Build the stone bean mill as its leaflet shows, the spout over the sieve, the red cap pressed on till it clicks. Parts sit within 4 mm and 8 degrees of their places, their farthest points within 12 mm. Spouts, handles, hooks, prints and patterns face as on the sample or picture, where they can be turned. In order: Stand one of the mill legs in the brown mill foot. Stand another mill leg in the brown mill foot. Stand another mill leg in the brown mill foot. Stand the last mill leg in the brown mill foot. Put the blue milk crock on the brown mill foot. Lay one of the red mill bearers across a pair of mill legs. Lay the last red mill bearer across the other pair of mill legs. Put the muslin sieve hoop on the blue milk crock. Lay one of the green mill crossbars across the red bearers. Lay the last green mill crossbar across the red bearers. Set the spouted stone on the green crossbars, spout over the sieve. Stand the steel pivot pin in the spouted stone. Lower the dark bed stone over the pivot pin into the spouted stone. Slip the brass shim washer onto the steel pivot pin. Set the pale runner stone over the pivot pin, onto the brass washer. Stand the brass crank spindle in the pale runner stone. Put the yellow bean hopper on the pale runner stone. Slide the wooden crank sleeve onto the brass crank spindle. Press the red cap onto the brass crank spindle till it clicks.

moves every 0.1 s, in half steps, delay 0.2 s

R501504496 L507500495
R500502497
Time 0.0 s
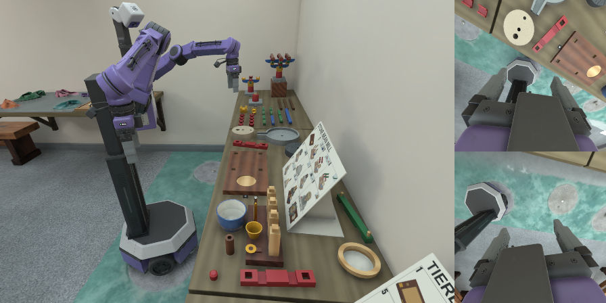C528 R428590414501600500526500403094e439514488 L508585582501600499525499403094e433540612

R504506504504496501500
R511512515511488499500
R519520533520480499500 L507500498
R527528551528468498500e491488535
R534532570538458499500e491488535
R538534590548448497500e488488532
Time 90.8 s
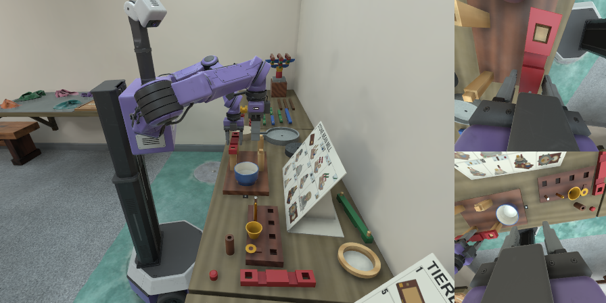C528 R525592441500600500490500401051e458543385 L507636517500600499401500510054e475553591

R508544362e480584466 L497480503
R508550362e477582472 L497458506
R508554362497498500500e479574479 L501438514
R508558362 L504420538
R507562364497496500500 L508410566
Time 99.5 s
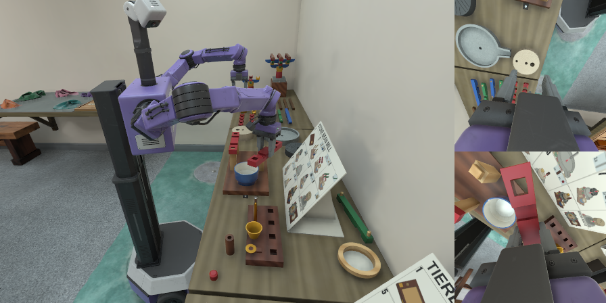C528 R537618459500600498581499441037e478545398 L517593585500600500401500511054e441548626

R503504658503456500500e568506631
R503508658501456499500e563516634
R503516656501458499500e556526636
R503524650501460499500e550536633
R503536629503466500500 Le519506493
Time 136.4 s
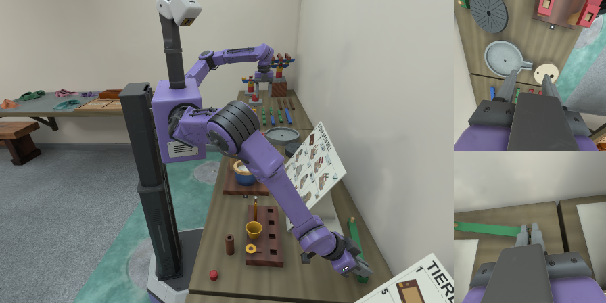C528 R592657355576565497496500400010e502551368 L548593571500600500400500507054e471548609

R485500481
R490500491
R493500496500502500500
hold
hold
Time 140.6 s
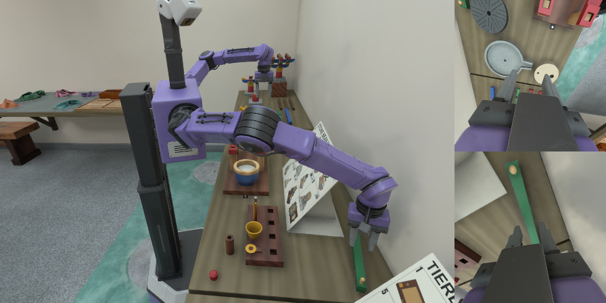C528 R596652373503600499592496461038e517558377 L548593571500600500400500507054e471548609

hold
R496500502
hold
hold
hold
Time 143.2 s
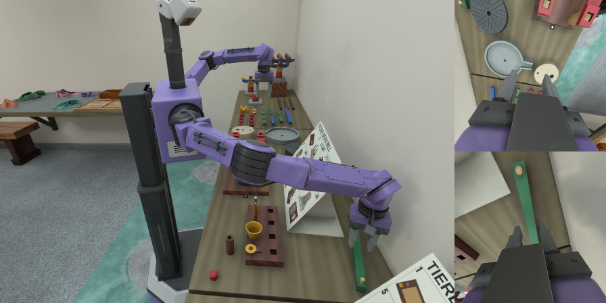C528 R596653374499600500594501465038e513574371 L548593571500600500400500507054e471548609

hold
R496506499
R496514499
R496528499499498499500
R496538499
R494544500
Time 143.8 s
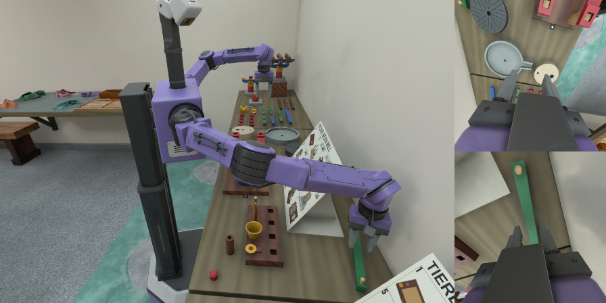C528 R596654374500600500594500465038e513575371 L548593571500600500400500507054e471548609

R496546502
R496540502
R496532502
R496522502
R496514502
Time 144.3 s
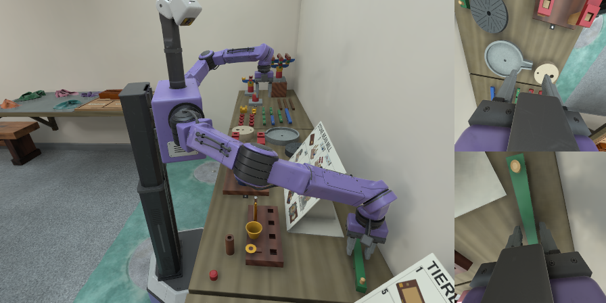C528 R596662374500600500594500466038e514577372 L548593571500600500400500507054e471548609

hold
hold
hold
R494500500500500500462
hold
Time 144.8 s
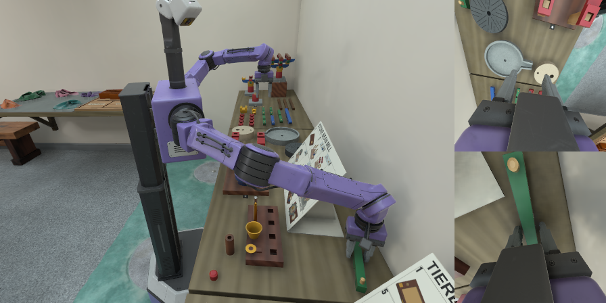C528 R596665374500600500594500466038e515578373 L548593571500600500400500507054e471548609

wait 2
R496498502
R496490502
R496478502
R496460502
R494448500
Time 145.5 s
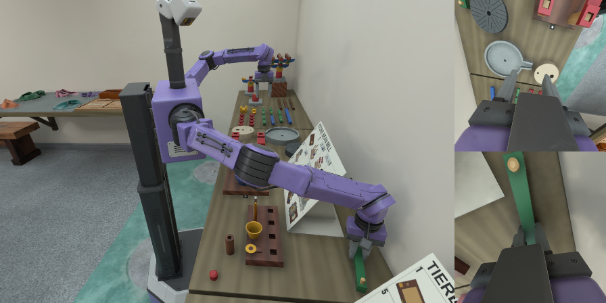C528 R596664374500600500594500466022e515578373 L548593571500600500400500507054e471548609

R494438500
R494436500
R496434502
R494434500
R494434500
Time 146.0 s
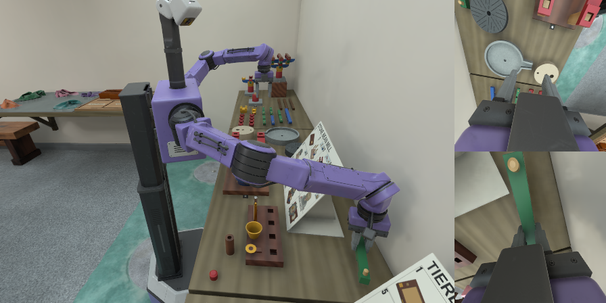C528 R596654374500600500594500466022e513575371 L548593571500600500400500507054e471548609

R494436500e505488507
R496436502e506492508
R496436502
R494436500
R494436500
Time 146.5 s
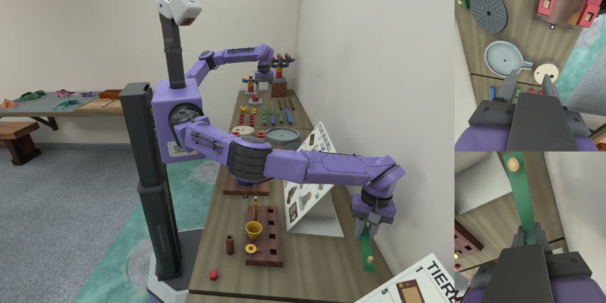C528 R596642374500600500594500466022e511571369 L548593571500600500400500507054e471548609

R496434502
R496436502
R496436502
R496436502
R494436500
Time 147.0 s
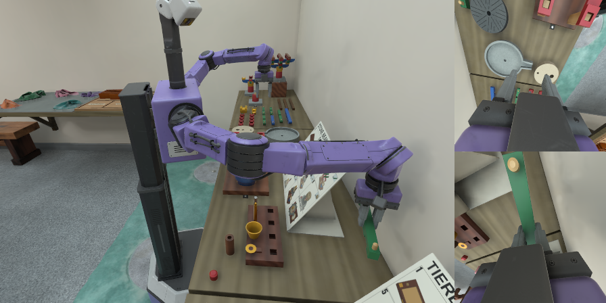C528 R596630374500600500594500466022e509569368 L548593571500600500400500507054e471548609

R494434500
R493434502
R493434505500502500500
R489430509
R487422518500506500500
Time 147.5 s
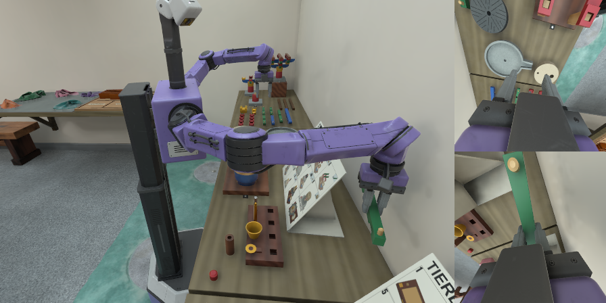C528 R596617374500600500594500466022e509565368 L548593571500600500400500507054e471548609

R474410538500510500500e505474512
R461404559500518500500e500472508
R444412587500524500500
R434428604500530500500
R425448620500534500500
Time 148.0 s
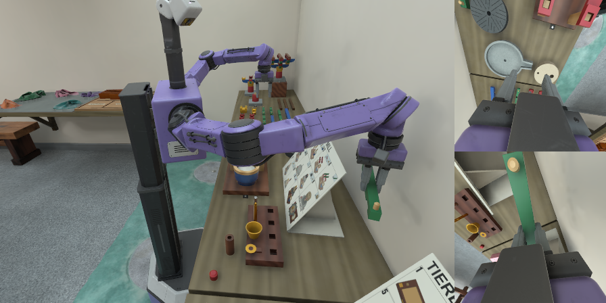C528 R593602379501600500592499461022e508561368 L548593571500600500400500507054e471548609

R421464628501538501500
R418478633501540501500
R417488635501540501500e508478512
R416496636501540501500
R416502636501540501500
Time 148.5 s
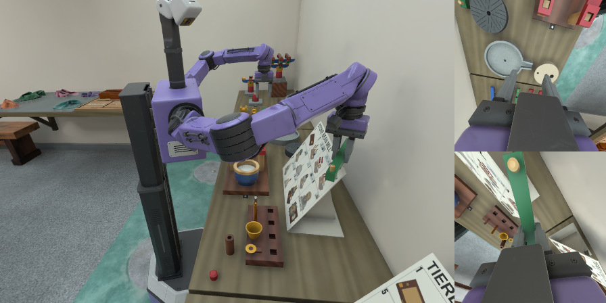C528 R580593402501600499580498441022e503556366 L548593571500600500400500507054e471548609

R417508635501540501500
R417514635501540501500
R417518635501538501500e531458541
R417522635501538501500e535456548
R417524635501538501500e541454556
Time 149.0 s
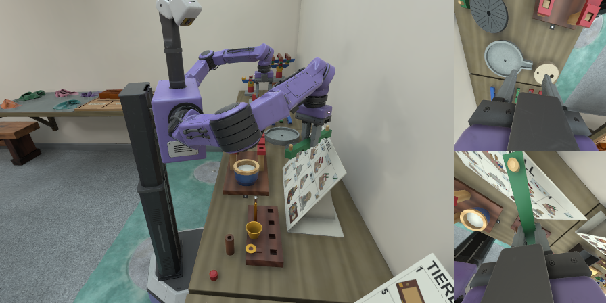C528 R565593427501600499562499422022e503552368 L548593571500600500400500507054e471548609

R417528635501540501500e545450564
R418530633501540501500e547448574
R418534633503538500500e547448582
R418536633503538500500e546448592
R420540632503538500500e547450604
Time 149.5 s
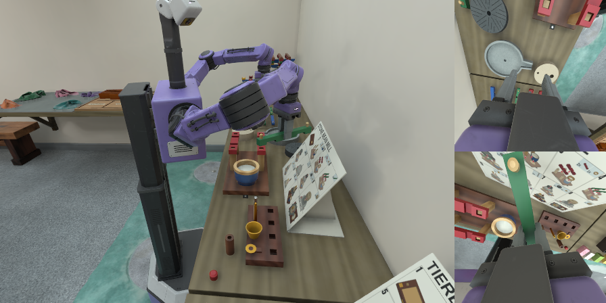C528 R551598452501600499541498409022e508543377 L548593571500600500400500507054e471548609

R420544632503538500500e546454614
R421546630503538500500e544460622
R421552630503538500500e541466631
R422556629504536501500e536472637
R424562627504536501500e532482641
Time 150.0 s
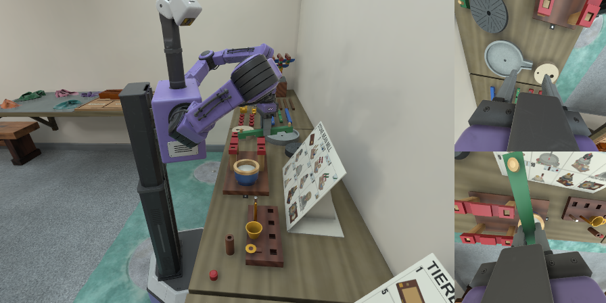C528 R537605477501600499517498401022e515532395 L548593571500600500400500507054e471548609

R427568620504534501500e526492642
R438574603503528500500e523506628
R449576581503522500500e522516608
R465568554503514500500e521524578
R478558531
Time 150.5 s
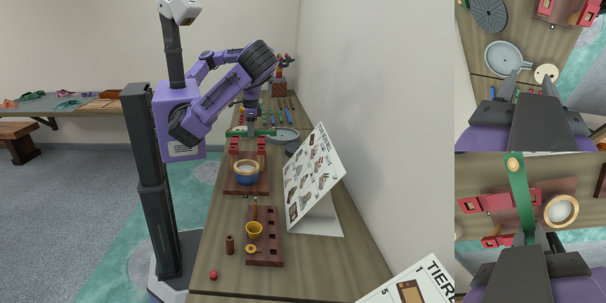C528 R524617499501600499495499400022e519527420 L548593571500600500400500507054e471548609

R488542513501504501500
R493526505
R496514502
hold
hold
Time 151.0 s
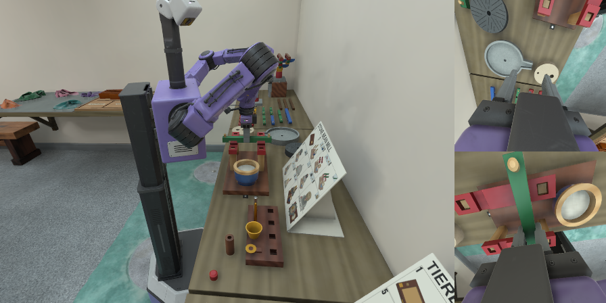C528 R521626504500600500490500401022e521529431 L548593571500600500400500507054e471548609

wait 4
R499502501
hold
hold
R497502500
hold
hold
R497508500
R499516501501502499500
R501524501
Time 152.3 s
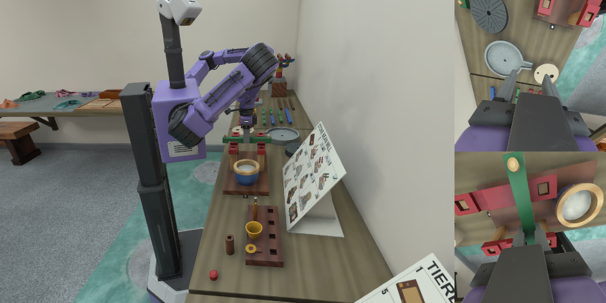C528 R521627504500600500490500401022e522529431 L548593571500600500400500507054e471548609

R501528501
R500528500
R499526501
R497526500
R496526499e519526506
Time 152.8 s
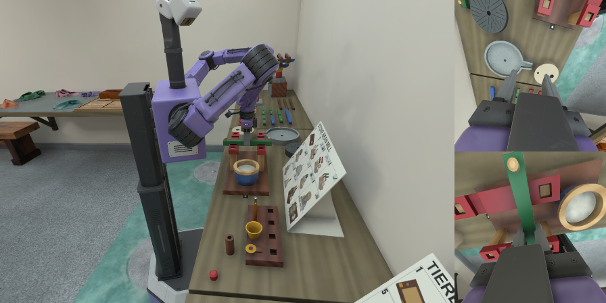C528 R522631504500600500489500401022e522530433 L548593571500600500400500507054e471548609

R497530497e517526508
R498532496e519528506
R501530496
R501526496
hold
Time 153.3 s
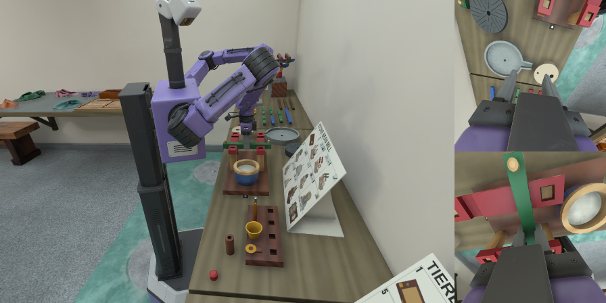C528 R521634505501600501489501401022e524532434 L548593571500600500400500507054e471548609

R501524496
R500516497
R499508499
hold
R499506499
hold
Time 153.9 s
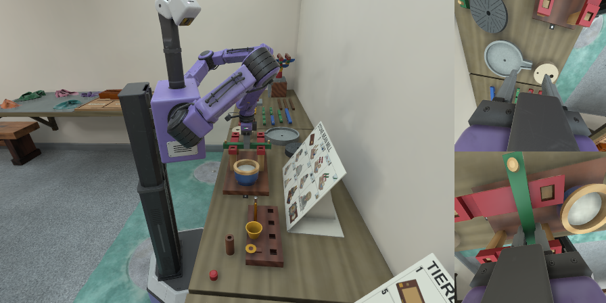C528 R521634504501600501489501401022e524532434 L548593571500600500400500507054e471548609

hold
hold
R499506499499500501517
hold
hold
R497502500
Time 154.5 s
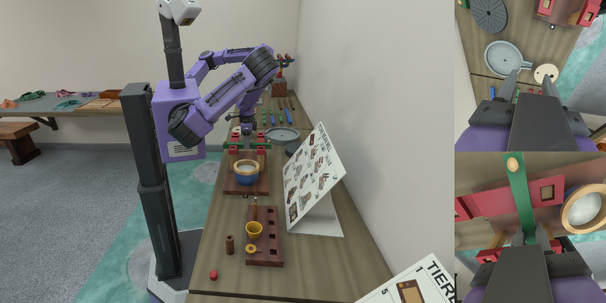C528 R521635504501600501489501401038e524532434 L548593571500600500400500507054e471548609

R497496500
R497488500
R497472500
R497452500
R498434496e493486469
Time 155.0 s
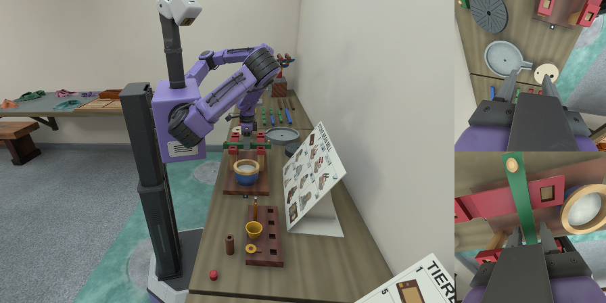C528 R522634504500600500489500401039e524532434 L548593571500600500400500507054e471548609

R502422491e492484461
R512412478500496500500e491486444
R526406459500492500500e489488426
R539402438500488500500e487492410
R547400424500486500500e485496400
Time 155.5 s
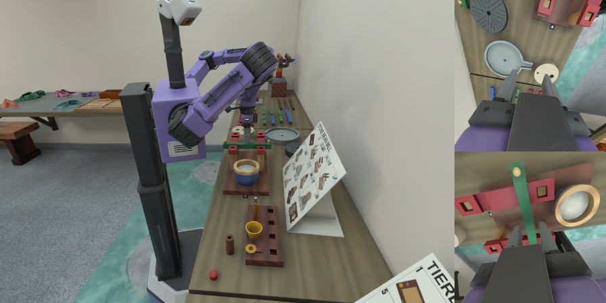C528 R522622503500600500489500401039e521528428 L548593571500600500400500507054e471548609

R552402415499486499500e482502400
R555406412499486499500e481508405
R552416415497486500500e481512416
R548428422499486501500e485516430
R540448434499488501500e492516449
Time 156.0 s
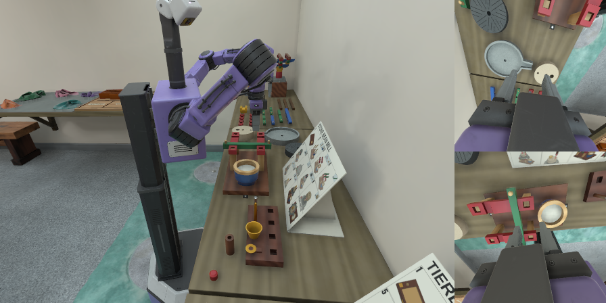C528 R531604490501600501498501400039e516526409 L548593571500600500400500507054e471548609

R531468450e498516466
R521486465499494499500
R510498480
R505502488
hold
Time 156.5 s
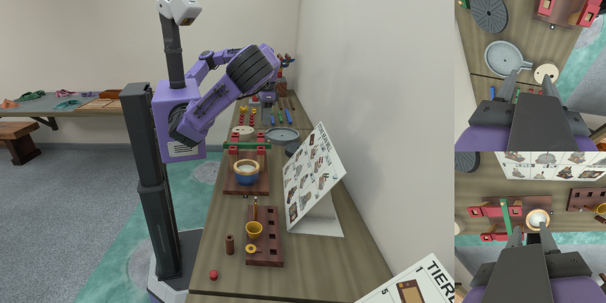C528 R539593478500600501505501400039e512528397 L548593571500600500400500507054e471548609

hold
hold
hold
B500500497
B500500491
B500500484
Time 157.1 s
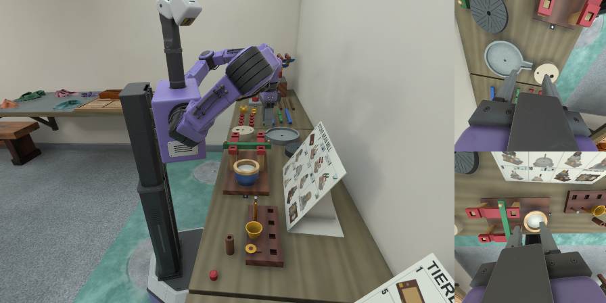C528 R540593476500600500506500400039e512528396 L548593571500600500400500507054e471548609

B500500477
L497500497 B500500470
B500500464
B500500458
L499502499 B500500452
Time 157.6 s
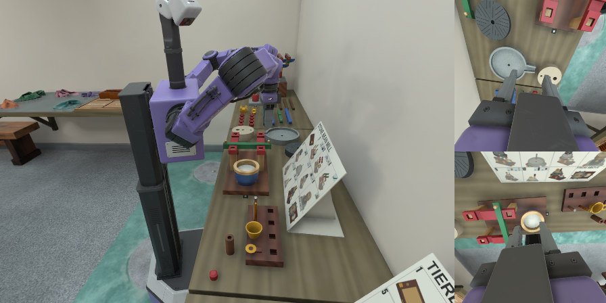C528 R539593471500600500500500400039e507528392 L553593564500600500401500513054e478548606

B500500445
R497500497 B500500440
L497500497 B500500435
B500500431
R496502499 B499500427
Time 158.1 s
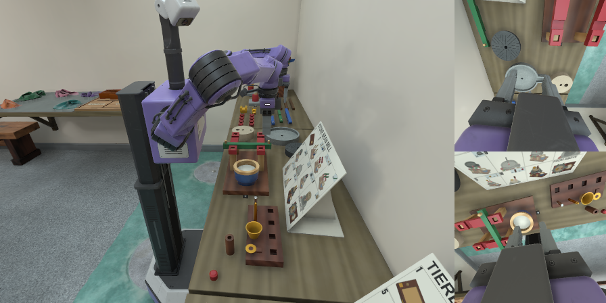C528 R536593454500600500483500401039e490528381 L565593543500600500405500530054e499548598

B499500423
B500500418
R496500502500502500500 B500500415
R499502499 B500500412
L497502500 B500500410
